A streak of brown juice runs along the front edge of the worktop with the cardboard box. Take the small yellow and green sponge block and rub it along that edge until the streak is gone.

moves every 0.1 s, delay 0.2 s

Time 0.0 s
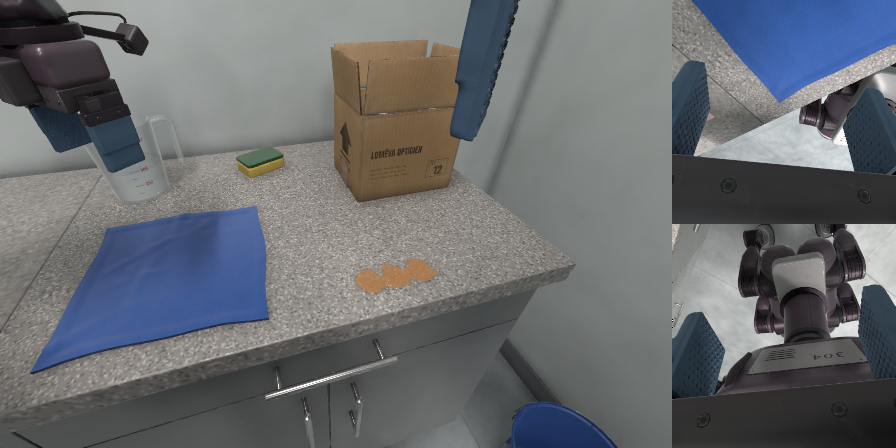C538 R528515279499600500589501454094e605506271 L432539330500600500589500454094e362532297

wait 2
L500500501
L501501503
L502502505499501499500e502502503
L502503507e502504504
L502504509498501498500e503506505
L503505511498502498500e504505506
L504505512498502497500e505505507
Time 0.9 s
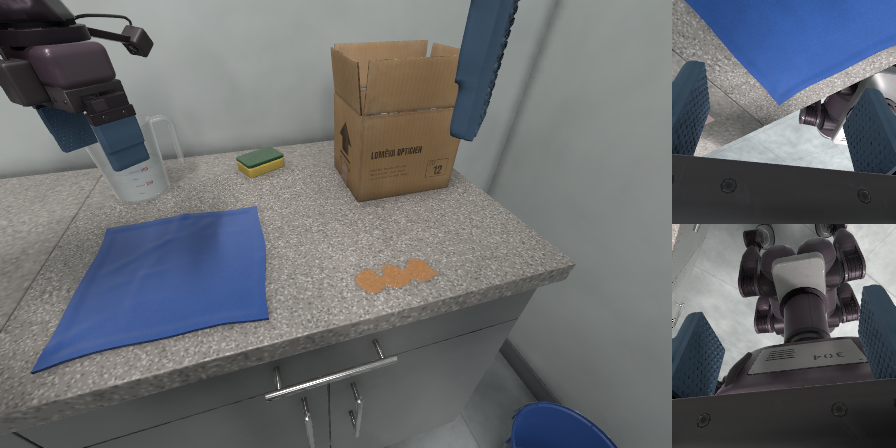C538 R528515279499600500589501454094e605506271 L433539332501600499588498453094e363533299

L505505514498502497500e506505508
L505507516498502497500e507506509
L506507518498503497500e508505510
L506510518497503498500e508506511
L508511522497503498500e509506513
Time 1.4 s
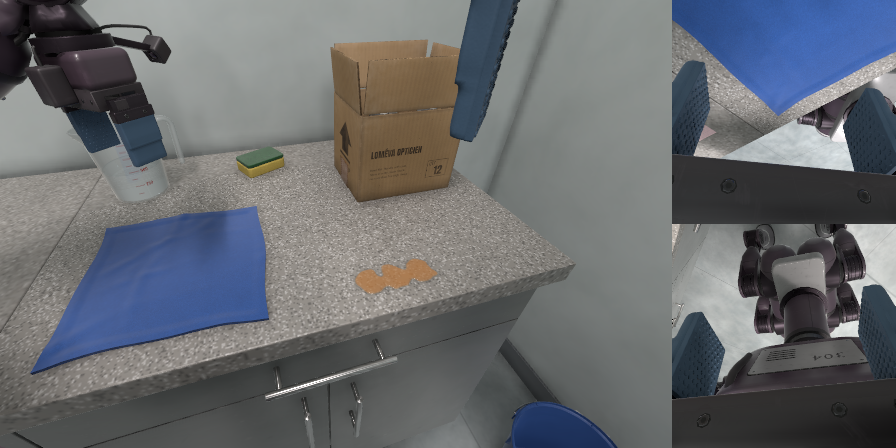C538 R528515279499600500589501454094e605506271 L435542338506600495586493450094e365535302

L508511522498503497500e510506513
L508510522498504497500e511506513
L510510523498504497500e512504514
L510511523498504498500e513503515
L510515525498504499500e513504515
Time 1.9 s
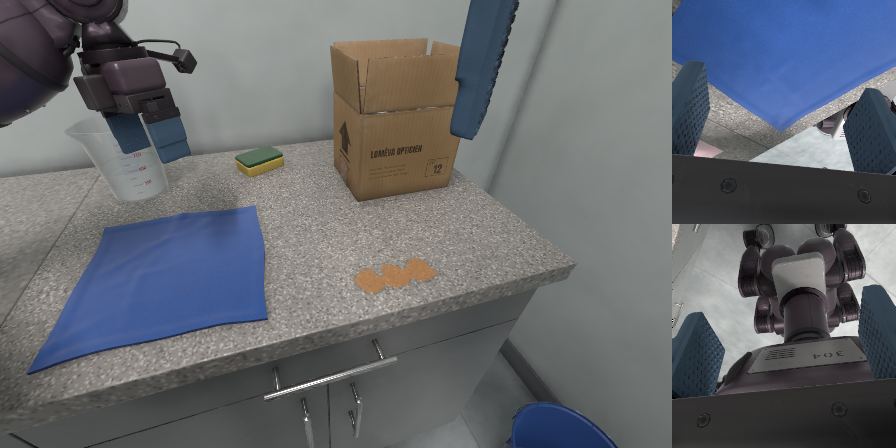C538 R528515279499600500589501454094e605506271 L438547348509599490583486446094e370538308

L511514528498504499500e514503515
L509512524499504499500e514501515
L509511524499504500500
L509514526499504500500
L510513527500504500500e515497515
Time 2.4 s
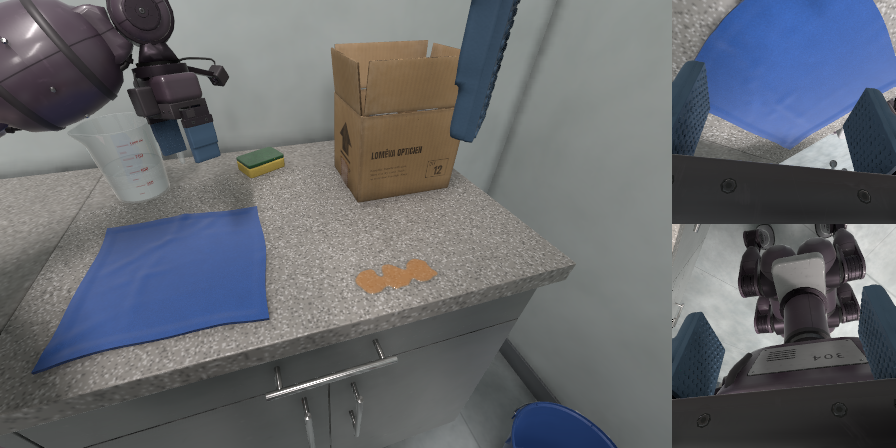C538 R528515279499600500589501454094e605506272 L443554362511598485578482440094e378539318

L508511524500504501500e514494513
L506509524501504502500e515492513
L506509524501504502500e515494513
L504509524501503502500e514493512
L503508523501503503500e514491511
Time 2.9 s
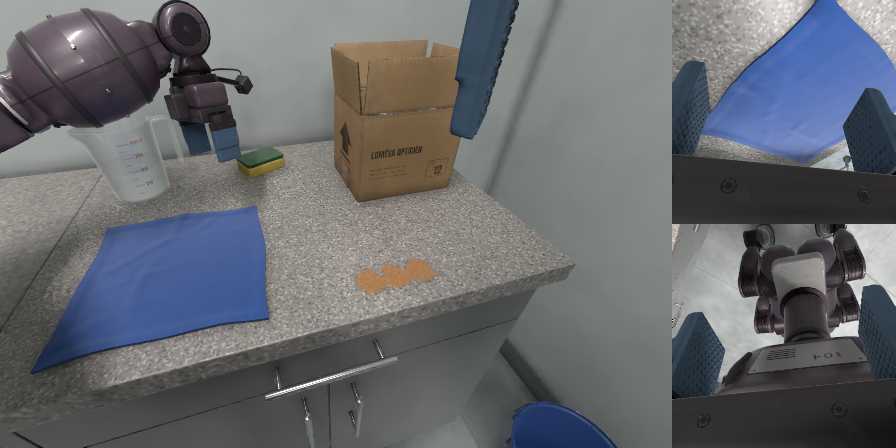C538 R528515279499600500589501454094e605506271 L447560375508598483574483435094e386537325

L502505522501503503500e513490510
L501504520502503503500e513490510
L500505520502503503500e512491509
L499503520502503504500e511490508
L497500517502502504500e510490507
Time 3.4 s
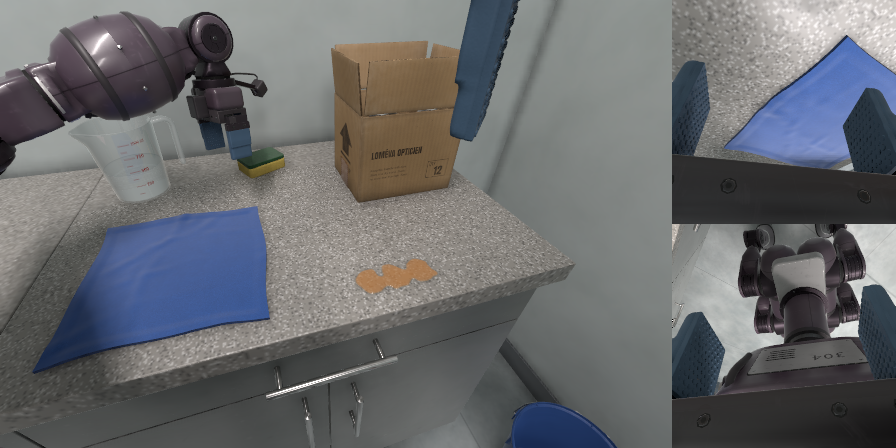C538 R528515279499600500589501454094e605506271 L448563386502599484571488431094e393532330

L496499516502502504500e509490506
L496500516502502503500e508491505
L495499514502502503500e507491504
L495498512502501503500e506492503
L495497510502501503500e506492502
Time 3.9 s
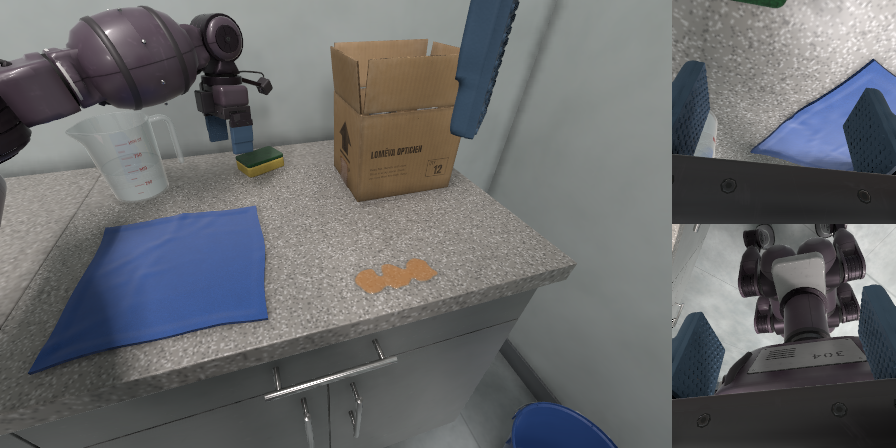C538 R528515279499600500589501454094e605506271 L447563393496599487569493428094e396528332

L496498509e505494502
L496498508501501502500e504495502
L497500506e503496502
L498499505501500502500
L498498502501500501500
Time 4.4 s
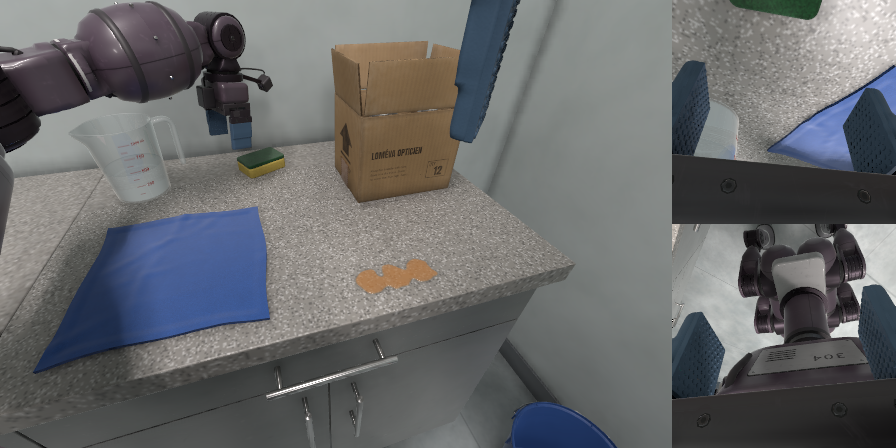C538 R528515279499600500589501454094e605506272 L445562399491599489568498426094e400525334

L499498500
hold
hold
hold
hold
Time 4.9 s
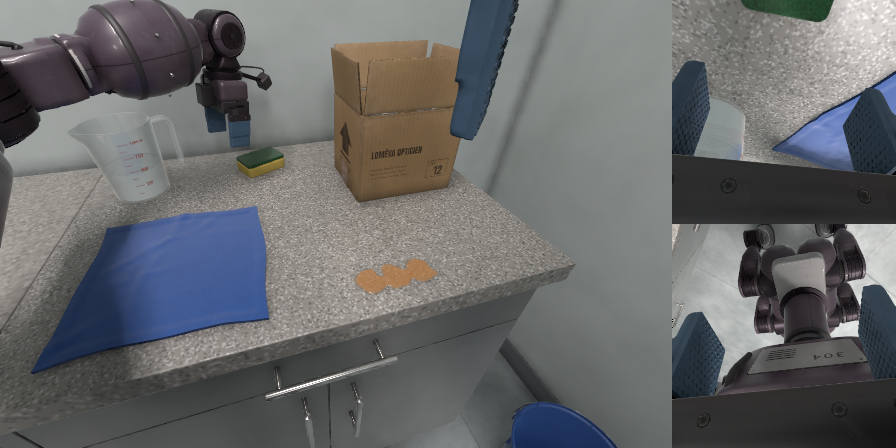C538 R528515279499600500589501454094e605506271 L444562400490599490567500426094e400524334

L500499500
hold
L506505506
L515510513
L524518521
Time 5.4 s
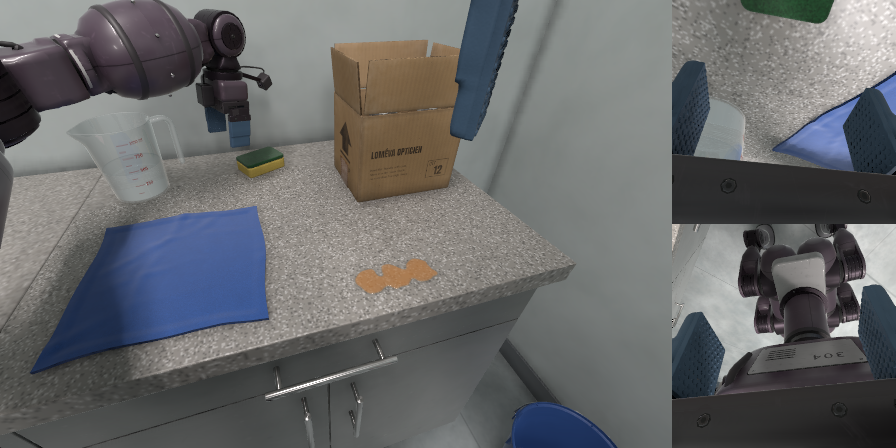C538 R528515279499600500589501454094e605506271 L444562400490599490567500426094e400524334

L528523526500499500500
L524526524
L517526518
L509526510
L504525505
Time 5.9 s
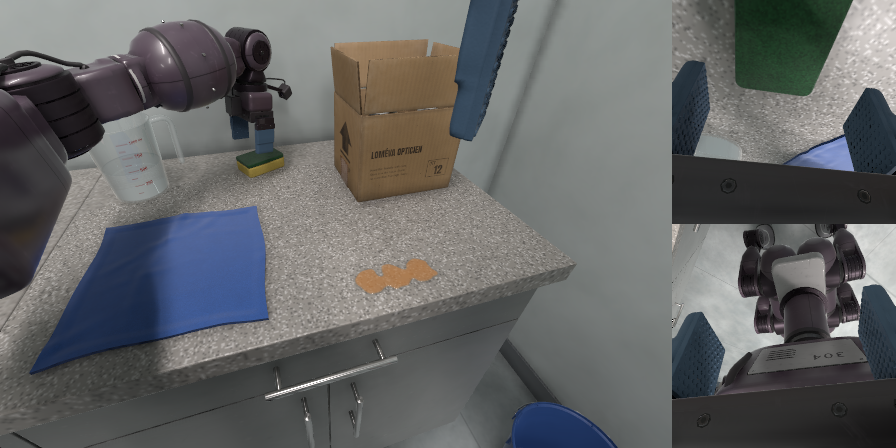C538 R528515279499600500589501454094e605506271 L455572410490599490568499427094e417532342

L501518502
L500508501
hold
hold
L500501500
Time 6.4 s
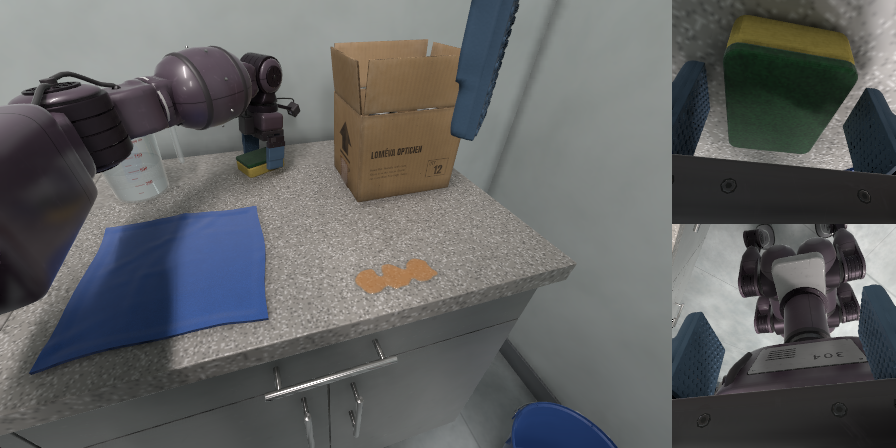C538 R528515279499600500589501454094e605506271 L457580412490599490568500427094e419536342

hold
L500500500500500500460
L500499500500500500460
L500499500500500500460
hold
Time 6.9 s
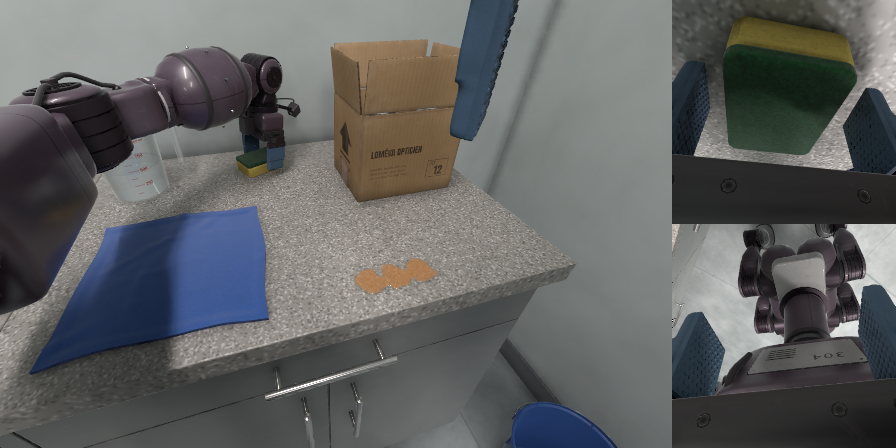C538 R528515279499600500589501454094e605506271 L457580412490599490568500427094e419536342

L500500500500500500465
L500500500
hold
hold
hold
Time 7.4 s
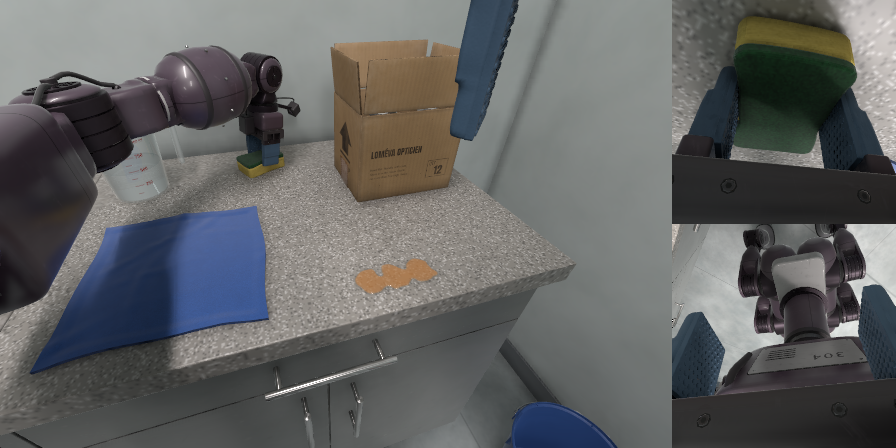C538 R528515279499600500589501454094e605506271 L457580412490599490568500427054e419536343

L501490499
L502476497
L506468489500498500500e492483498
L510471479500494500500
L514481468500489500500
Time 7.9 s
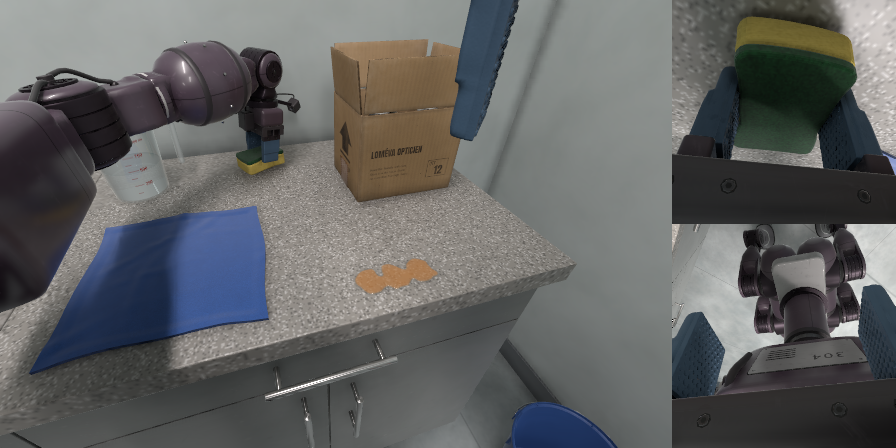C538 R528515279499600500589501454094e605506271 L457574411490599490568500427054e418532342

L519491460500485500500
L523499454499482500500
L525501450499481500500
L526501448499482500500
L525501447500482499500e486496493
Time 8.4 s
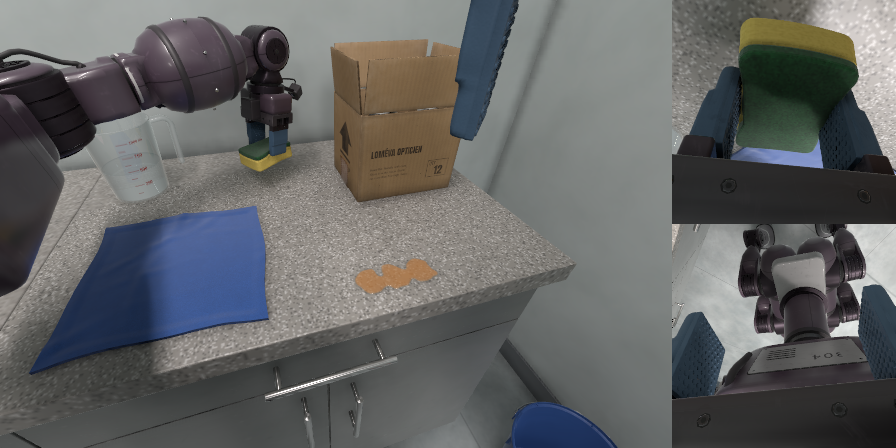C538 R528515279499600500589501454094e605506271 L465568396492599489581500441054e410530339

L525500447500481499500e489495494
L525499447499481500500e493496496
L526499448499482500500
L525500449499482500500
L525501449499481499500
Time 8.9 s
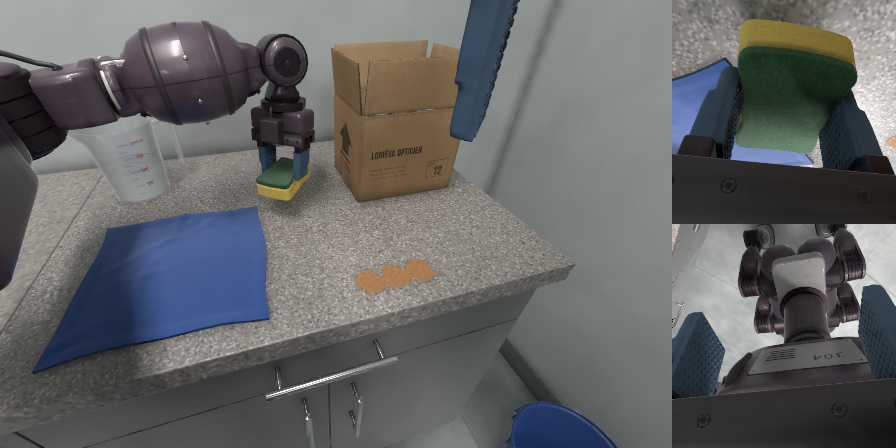C538 R528515279499600500589501454094e605506271 L478568371496599487595500469054e404529337

L524501447499481499500
L526501447499482499500
L526501447499482500500
L526501450499481500500
L523501453500481500500
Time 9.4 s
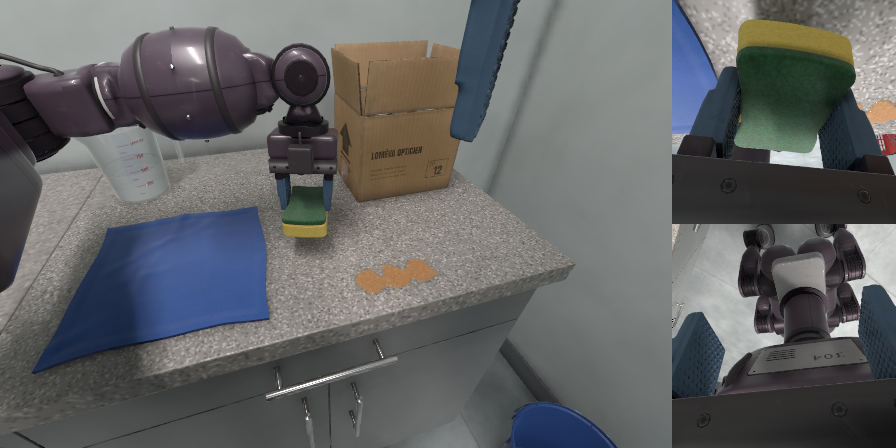C538 R528515279499600500589501454094e605506271 L492568343501599486600500503054e407531338

L519505461500485499500e516505507
L515513468499490499500e514507506
L510521479499494500500
L506525489
L502519496
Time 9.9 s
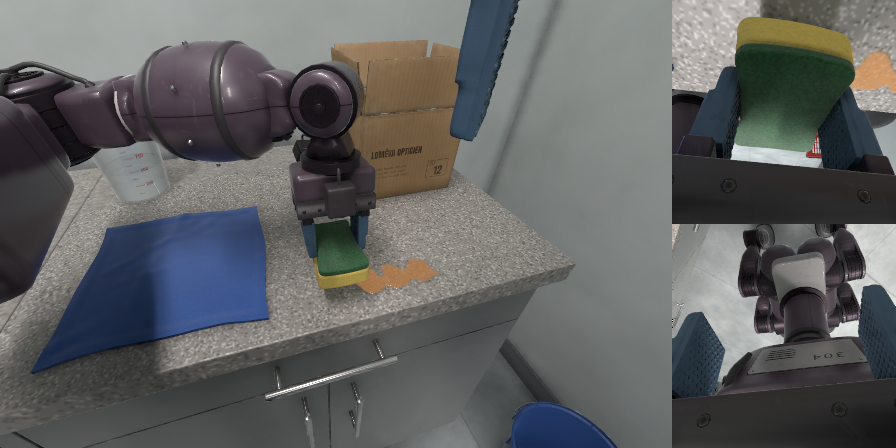C538 R528515279499600500589501454094e605506271 L502570324504599487596500527054e413533341

hold
hold
hold
L500508500
L502514501
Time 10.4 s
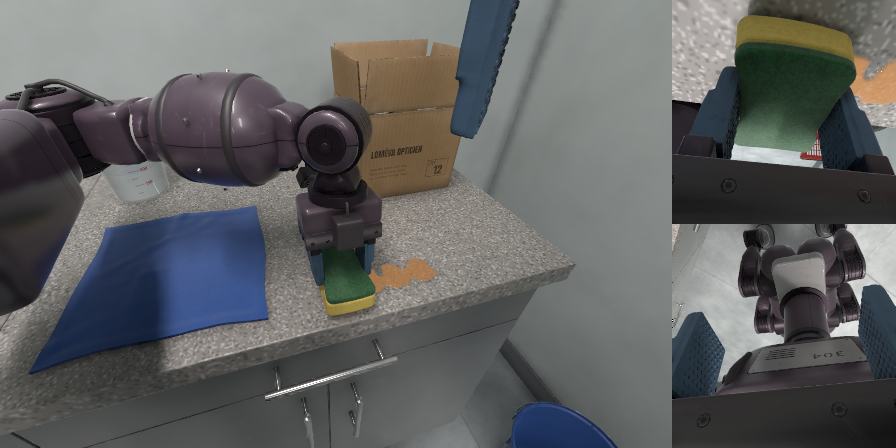C538 R528515279499600500589501454094e605506271 L503577321504599487596500529054e415537341

L513513504
L527505508
L538502511
L543502512
L545502513
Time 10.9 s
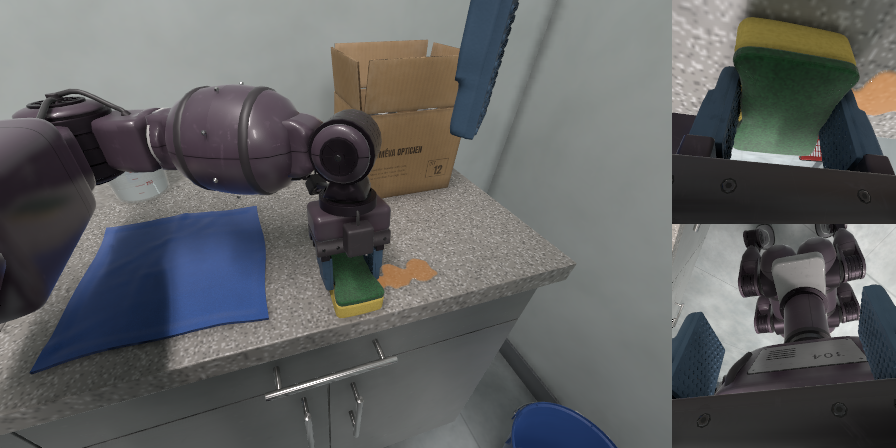C538 R528515279499600500589501454094e605506271 L508581322504599486596500529054e420540342

L546501514
L546502514
L545502513
L542502512
L534502510
